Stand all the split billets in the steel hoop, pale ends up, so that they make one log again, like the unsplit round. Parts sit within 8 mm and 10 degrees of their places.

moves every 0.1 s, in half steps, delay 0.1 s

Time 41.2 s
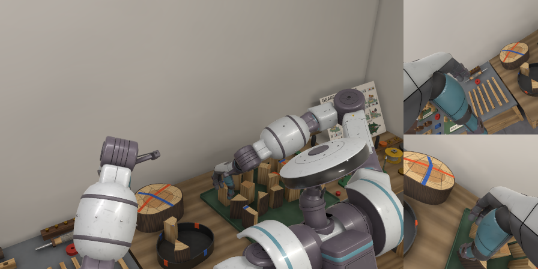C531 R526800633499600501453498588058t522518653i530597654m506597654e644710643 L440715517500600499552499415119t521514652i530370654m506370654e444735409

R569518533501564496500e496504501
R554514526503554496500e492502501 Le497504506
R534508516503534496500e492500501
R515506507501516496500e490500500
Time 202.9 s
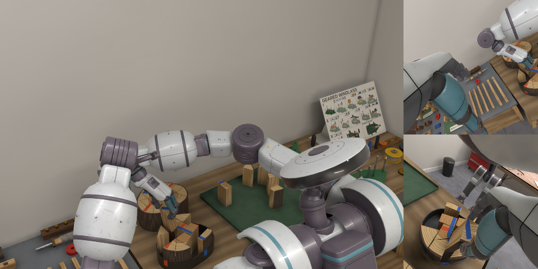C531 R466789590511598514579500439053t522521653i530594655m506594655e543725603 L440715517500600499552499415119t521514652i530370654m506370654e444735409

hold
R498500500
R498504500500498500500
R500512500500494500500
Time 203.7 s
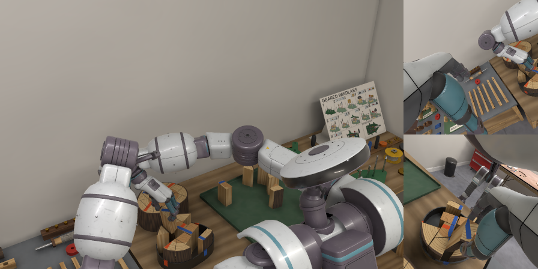C531 R466792591510599514581500441053t522521653i530594655m506594655e543727603 L440715517500600499552499415119t521514652i530370654m506370654e444735409

R500500498
R499500492
R498500489
hold
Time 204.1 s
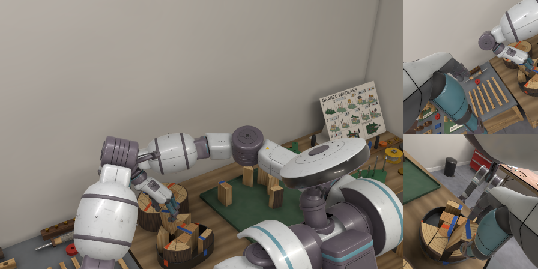C531 R466792590510599514581500441053t522521653i530594655m506594655e543727603 L440715517500600499552499415119t521514652i530370654m506370654e444735409

R502498502498500502500
R506498509493500505500t500518497i499488498m501494498
R510500514486500508500
R509502516484500509500e525522533
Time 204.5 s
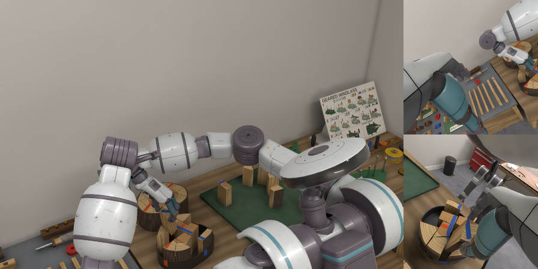C531 R466792590509599512581500441053t522521653i530594655m506595655e544727604 L440715517500600499552499415119t521514652i530370654m506370654e444735409

R509502516486500510500e525524533
R509502516486500510500e527522533
R506504513489500506500e520514522
R503504509493500503500
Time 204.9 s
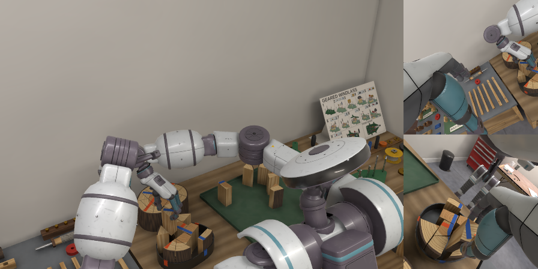C531 R468793593502600500581499441053t521521653i530594655m506595654e550731611 L440716517500600499552499415119t521514652i530370654m506370654e444735408

R499502504
R500504500
hold
hold
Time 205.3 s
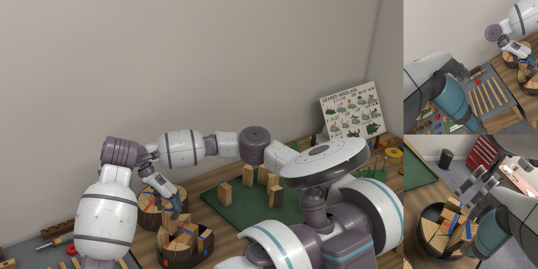C531 R468793594501600498581498441053t521521653i530594655m506595654e551733613 L440715517500600499552499415119t521514652i530370654m506370654e444735408

hold
R497524504500502500500
R495548507
R493556507500502498500
R493544505e493518493
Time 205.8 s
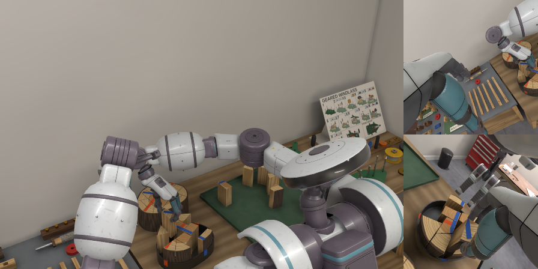C531 R467798594501600498580498441053t521521653i530594655m506595654e550736612 L441715517500600499552499415119t521514652i530370654m506370654e444735408

R498538502
R500534502
R497542504
R495550507
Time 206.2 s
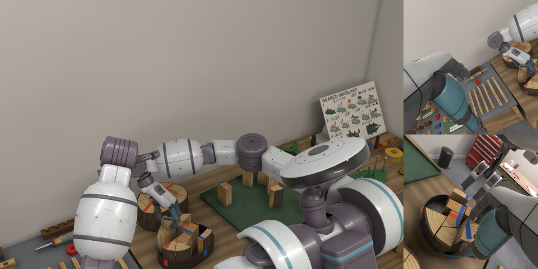C531 R466807595502600499580498440053t521521653i530594655m506595654e549740611 L440715517500600499552499415119t521514652i530370654m506370654e444735409

R495544505
R496530501
R498516500e502520498
Re504520501
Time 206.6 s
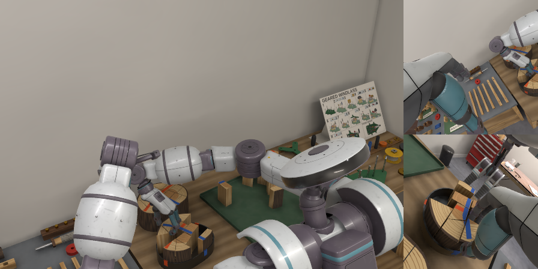C531 R465816596502600499580497440053t521521653i530594655m506595654e548746610 L440716517500600499552499415119t521514652i530370654m506370654e444735409

R502502500
hold
hold
Rt501514498i500491499m500495499
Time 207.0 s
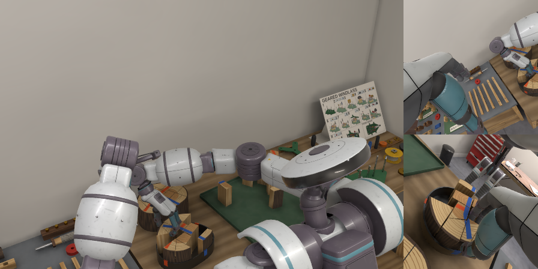C531 R466816596502600499580498440053t521521653i530594655m506595654e548749610 L440715517500600499552499415119t521514652i530370654m506370654e444735408

Rt500505500i500497500m500498500
Rt500499500i500501500m500501500
hold
Rt500499500i500501500m500501500
Ri500501500m500501500
Rt500497500i500503500m500503500
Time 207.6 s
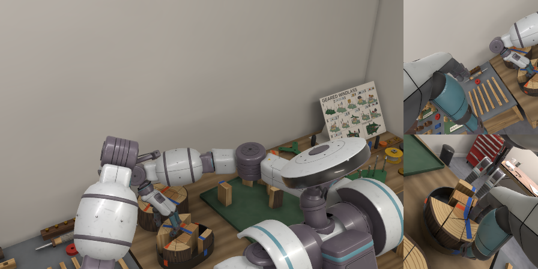C531 R466817596502600499580498440057t521519653i530597655m506597654e548749610 L440715517500600499552499415119t521514652i530370654m506370654e444735408

Rt501493500i500507500m500507500
Rt501491500i500509500m500509500
Rt501492500i500508500
Ri500504500m500504500
Rt500498500
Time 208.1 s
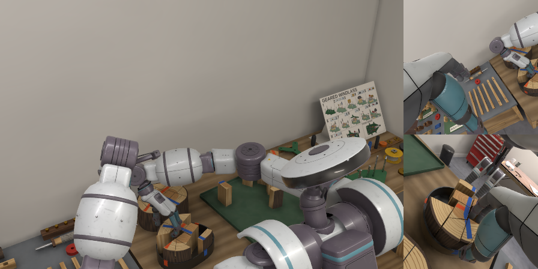C531 R466817596502600499580498440074t521511653i530605655m506605654e548749610 L440715517500600499552499415119t521514652i530370654m506370654e444735408

hold
hold
R500494500
R500468500
R503438505500502500500
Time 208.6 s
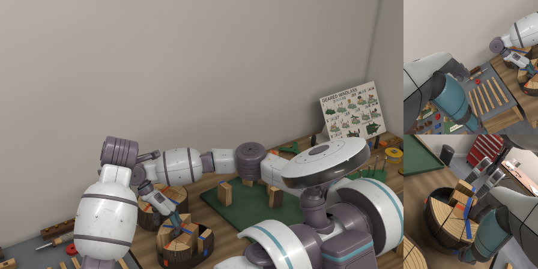C531 R466816596502600499580498440077t521509653i530607655m506606654e548749610 L440715517500600499552499415119t521514652i530370654m506370654e444735408

R522420524500504502500e529454532
R546424549500508500500e550456550
R568450577500510500500e572468564
R579480593500510500500e580472565
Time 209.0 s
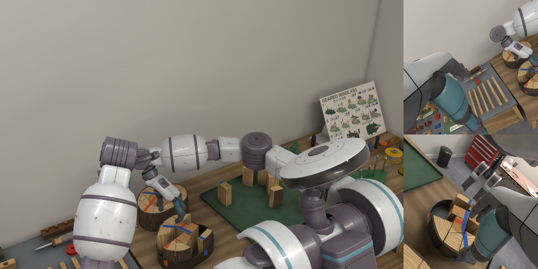C531 R471800603501600499578499437077t521509653i530607655m506606654e553741616 L440716516501600499552499415119t521514652i530370654m506370654e444735409

R586500599498508500500e584468562
R586500597498508498500e582476555
R585500594500508498500e583488549
R585500594500508500500e585494546
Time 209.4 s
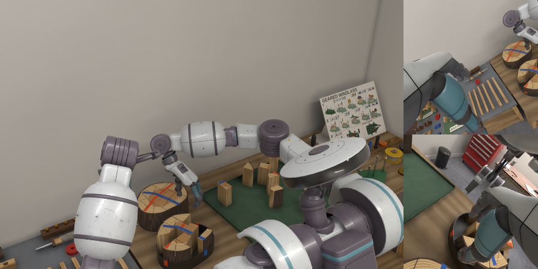C531 R489800623501600499574498433077t521509653i530607655m506606654e571735629 L440716517500600499552499415119t521514652i530370654m506370654e444735409

R584498596500510500500e582494541
R586502597500510498500e573484533
R584504596500508498500e566474526
R580500596500508500500e567478522
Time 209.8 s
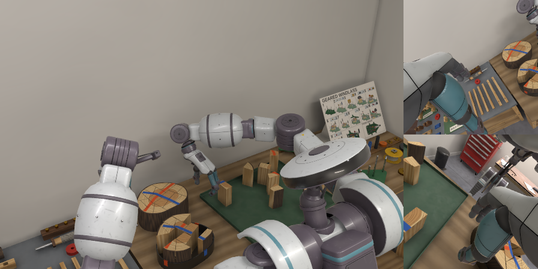C531 R507800643501600499569498428077t521509653i530607655m506606654e588733638 L441715517500600499552499415119t521514652i530370654m506370654e444735408

R576508587500508500500e559496521
R569512577502508498500e550504517
R556512563502506498500e536506513
R540508548e529504507
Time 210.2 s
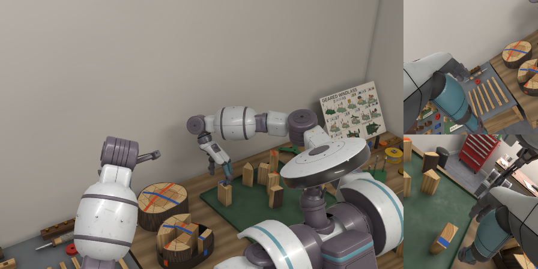C531 R521801659501600499565498424077t521509653i530607655m506606654e601731642 L440716517500600499552499415119t521514652i530370654m506370654e444735408

R522508524500502500500e513504504
hold
R500498500
hold
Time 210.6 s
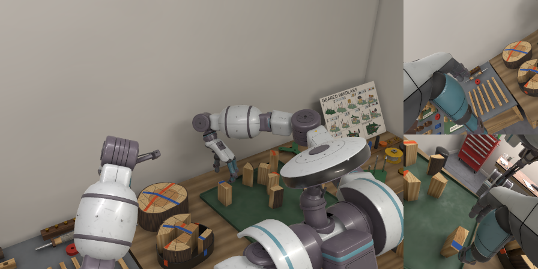C531 R527802665501600499564498423077t521509653i530607655m506606654e605732643 L440715517500600499552499415119t521514652i530370654m506370654e444735408

R500502500
R500520502
R500540502
R500552500
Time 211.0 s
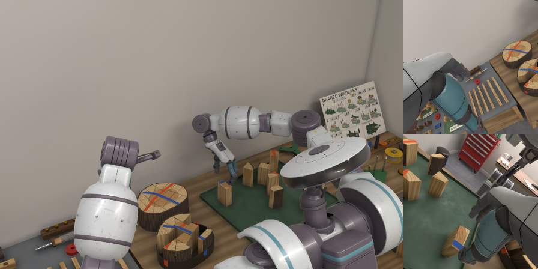C531 R527805665501600499564499423077t521509653i530607655m506606654e605733643 L440715517500600499552499415119t521514652i530370654m506370654e444735408

R500550500e496522501
R500542500e492514501
R500530500e496512499
R500516498
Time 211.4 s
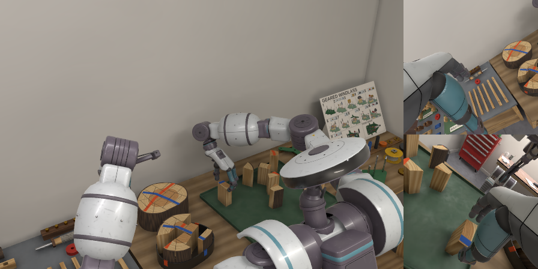C531 R527815665501600499564498423077t521509653i530607655m506606654e604738644 L440715517500600499552499415119t521514652i530370654m506370654e444735409

hold
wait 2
Rt500502500i500499500m500498500
Rt500505500i500496500m500495500
hold
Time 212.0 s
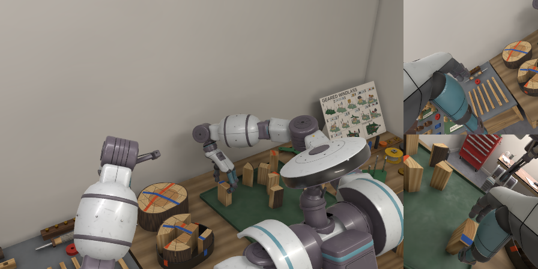C531 R527816665501600499564499423077t521509653i530607655m506606654e604739643 L440715517500600499552499415119t521514652i530370654m506370654e444735408

Rt500505500i500496500m500495500
Rt500504500i500495500m500495500
Rt500504500m500495500
Rt500504500i500495500m500495500
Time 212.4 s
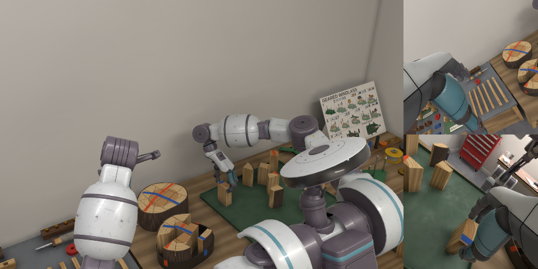C531 R527816665501600499564499423066t522515653i530602655m506600654e604739643 L440715517500600499552499415119t521514652i530370654m506370654e444735408

Rt500499500i500495500m499500500
Ri500495500m500501500
Rt500504500i500498500m500499500
Rt500512499i500496499m500496499
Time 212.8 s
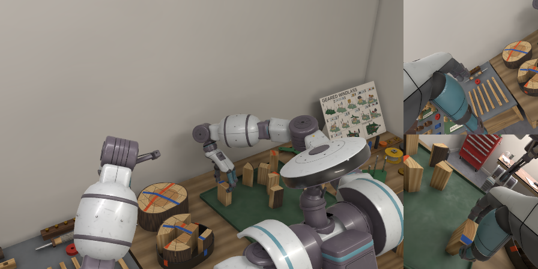C531 R527816665501600499564499423063t522515653i530597655m506598655e604739643 L440715517500600499552499415119t521514652i530370654m506370654e444735408

Rt501519498i500492499m500493499
R500494500t501519498i500490499
R500464500t501519498i500488499m500492499
R500428500i500487498
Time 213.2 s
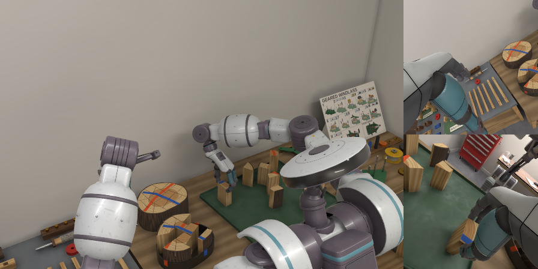C531 R527816665501600499564499423059t521518653i530597655m506597655e604738643 L440715517500600499552499415119t521514652i530370654m506370654e444735408

R500392500e503432496
R500380500500502498500e500408488
R497396495502514498500e504428491
R496434489500528500500e517464497
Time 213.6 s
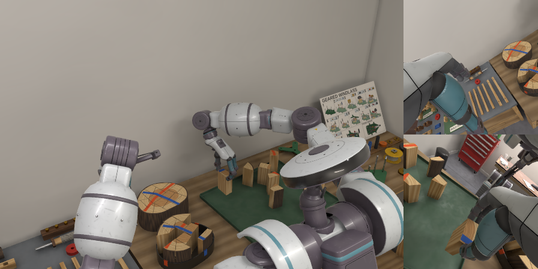C531 R527796665501600499564499423059t521517653i530596655m506597655e605726643 L440715517500600499552499415119t521514652i530370654m506370654e444735409

R495460481500546502500e534480504
R495472473500560502500e547486508
R491480462500570502500e567502512
R488484455499574504500e577506514
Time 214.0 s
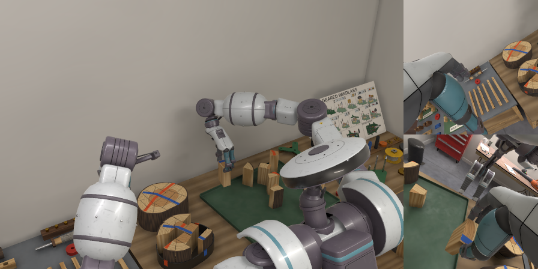C531 R525786661501600500538500407059t521517653i530596655m506597655e610720643 L440716517501600499552499415119t521514652i530370654m506370654e444735408

R486490453499576506500e585502511
R486496451499576506500e586492507
R486498451499576506500e589484502
R486502451499576506500e589486500
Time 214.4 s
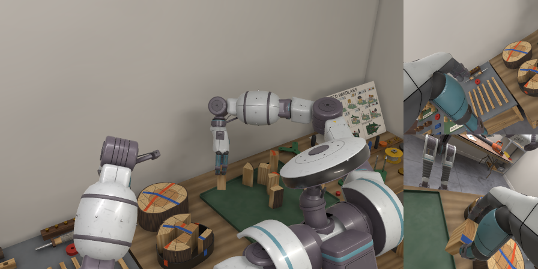C531 R522783652499600502485502401059t521517653i530596655m506597655e626719645 L440715517500600499552499415119t521514652i530370654m506370654e444735408

R484498451499576508500e584480495
R486502451497576508500e579472490
R486498451496576509500e572460484
R486500451496576509500e563448479
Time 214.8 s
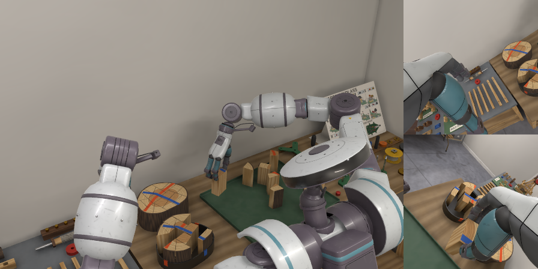C531 R519784642498600503436501423059t521517653i530596655m506597655e642714644 L440715517500600499552499415119t521514652i530370654m506370654e444735408

R484500451499574508500e542426471
R484500452499570508500e515404462
R487500457499560508500e494386452
R490500464497548506500e473380444
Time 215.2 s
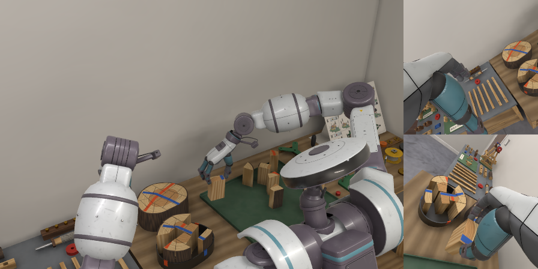C531 R516784633495600504406497466059t521517653i530596655m506596655e650698638 L441715517500600499552499415119t521514652i530370654m506370654e444735409

R491500470497542504500e449370432
R492502476499538504500e431368419
R495498481501530504500e433388421
R499502484500522502500e446424440
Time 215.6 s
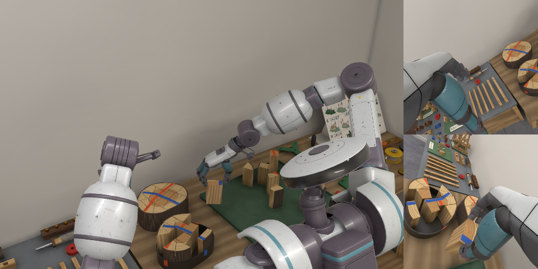C531 R514784627493600503400493495059t521517653i530596655m506596655e641672625 L440715517500600499552499415119t521514652i530370654m506370654e444735409

R500500488498518500500e464454461
R500502488498518500500e483480483
R498502487500518502500e506512509
R496498489500520502500e527538533
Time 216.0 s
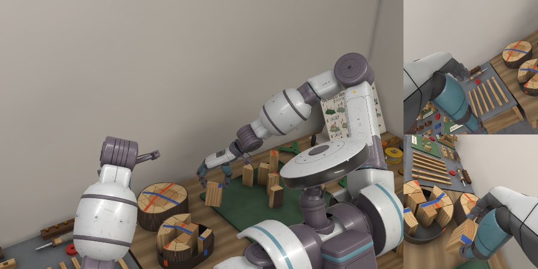C531 R514784623493600504401492513059t521517653i530596655m506596655e633662616 L440715517500600499552499415119t521514652i530370654m506370654e444735408

R495498491500520502500e528544537
R494496487500522502500
R491500472497538504500
R487498461497558506500t502519497i499489498e494566548
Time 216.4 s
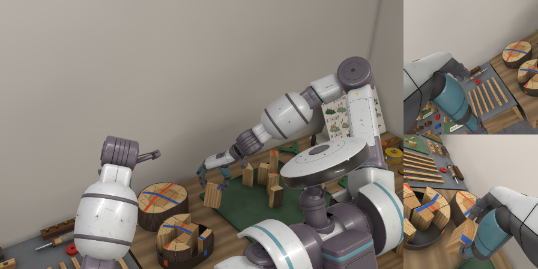C531 R513784621492600505404491527059t521517653i530596655m506596655e637669622 L441715517500600499552499415119t521514652i530370654m506370654e444735408

R484498454497570508500e470582554
R484500452495574507500e443580549
R484502452495576507500e411544523
R484502451495576507500e384504491
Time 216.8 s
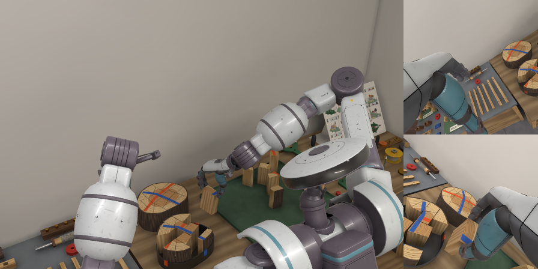C531 R510784612490599505427489568059t522517653i529596654m505596655e632684632 L440715517500600499552499415119t521514652i530370654m506370654e444735409

R483506446495574507500e373486473
R483506446493574505500e372486465
R484512451493574505500
R486512453493574505500e385522475
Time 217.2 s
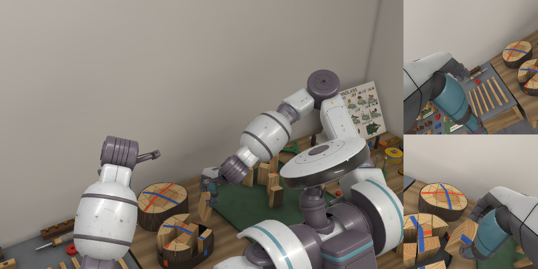C531 R507784602486599507473490596059t522517653i529596654m505596655e608684629 L440715517500600499552499415119t521514652i530370654m506370654e444735409

R486514455491574506500e394532477
R488514455491572506500e405526473
R489514459491562505500e422520472
R490512466493550503500e441516477
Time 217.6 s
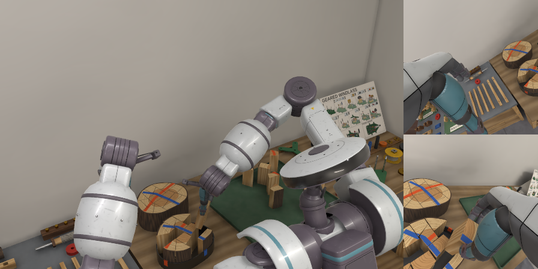C531 R504786593484598508526496597059t522517653i529596654m505596655e588689624 L440715517500600499552499415119t521514652i530370654m506370654e444735409

R494508479496530501500
hold
hold
hold
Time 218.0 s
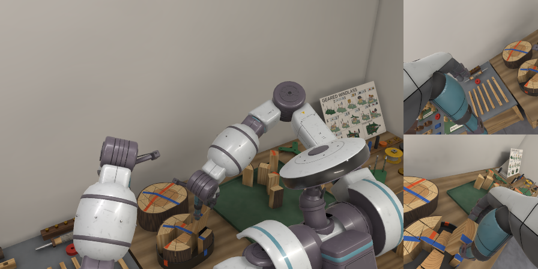C531 R502788588484598509548499588059t522517653i529596654m505596655e580691620 L440716517500600499552499415119t521514652i530370654m506370654e444735409

hold
hold
R500508502498498498500
R501516504497496495500t500519498m501493498
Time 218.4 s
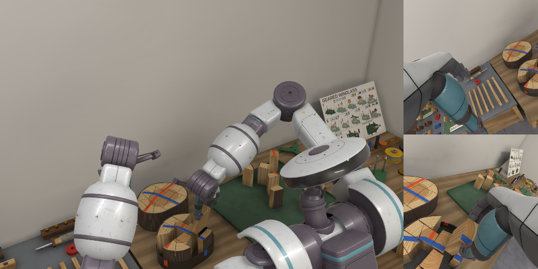C531 R502788589484598509548500588059t522517653i529596654m505596655e580691621 L440715517500600499552499415119t521514652i530370654m506370654e444735409

R501516504
R502510502
hold
hold
